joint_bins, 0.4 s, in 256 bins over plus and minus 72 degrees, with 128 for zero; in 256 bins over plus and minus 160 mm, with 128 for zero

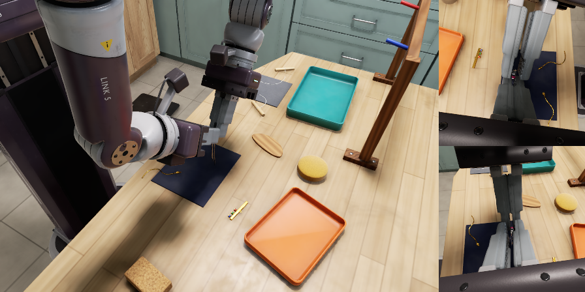R joints -13 68 17 102 -66 -57 158, 386 60 123, 9 81 -58, 98 3 20, 11. L joints 5 56 24 104 -82 -36 162, 387 88 113, 8 -58 -81, -99 2 -11, 4. Torso joints 865. Camera 637 -279 531, -39 58 -72, 83 56 0

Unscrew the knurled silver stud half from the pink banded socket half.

128 128 128 128 128 127 128 1 128 128 128 128 128 128 128 0 128
